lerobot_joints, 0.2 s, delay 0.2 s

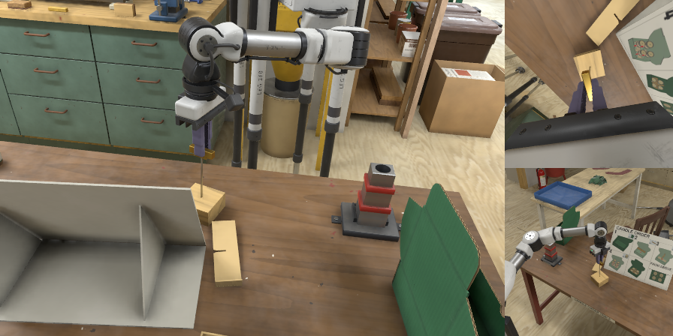R joints 10 105 87 69 76 98 -128, 669 -439 170, -1 -1 -100, 74 -67 -1, 12. Torso joints 607. Base. Camera 1378 -547 609, -79 24 -56, 26 96 5
{"j1.pos": 9.8, "j2.pos": 105.4, "j3.pos": 87.2, "j4.pos": 68.6, "j5.pos": 75.7, "j6.pos": 97.9, "j7.pos": -127.9, "grip.pos": 11, "t1.pos": 607.0, "forward.pos": 0.0, "left.pos": 0.0, "turn_left.pos": 0.0}

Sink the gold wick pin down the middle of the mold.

{"j1.pos": 11.2, "j2.pos": 108.4, "j3.pos": 85.8, "j4.pos": 64.8, "j5.pos": 74.0, "j6.pos": 101.2, "j7.pos": -126.4, "grip.pos": 0, "t1.pos": 607.0, "forward.pos": 0.0, "left.pos": 0.0, "turn_left.pos": 0.0}
